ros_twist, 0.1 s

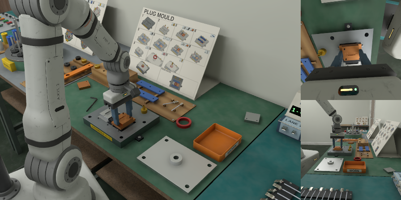R 350 186 58, 0 0 -100, -97 -23 0, 50. Camera -23 -626 729, 43 71 -56, 84 -54 -4

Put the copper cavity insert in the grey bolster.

twist: {linear: {x: 0.003, y: 0.001, z: -0.028}, angular: {x: 0.00, y: 0.00, z: 0.00}}
gripper: {position: 0.040}
